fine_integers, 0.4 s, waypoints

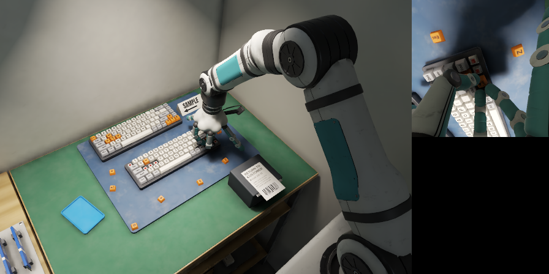R 622 -109 58, 1 2 -100, -25 97 1, 14, tips 0 -15 146, 110 -36 132, 9 12 147, -9 12 147, -108 -35 134. Base. Camera 107 382 895, 48 -45 -75, -63 -77 5
62232,-10942,5793,-3949,31028,222,1423,0,-1492,14621,10973,-3565,13205,915,1244,14666,-896,1201,14683,-10753,-3494,13396,0,0,0

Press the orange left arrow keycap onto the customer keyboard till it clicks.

62401,-11139,5671,-3937,31014,214,142,0,-853,14684,11249,-3662,12948,536,738,14673,-417,568,14695,-11243,-3658,12892,12,-1,0
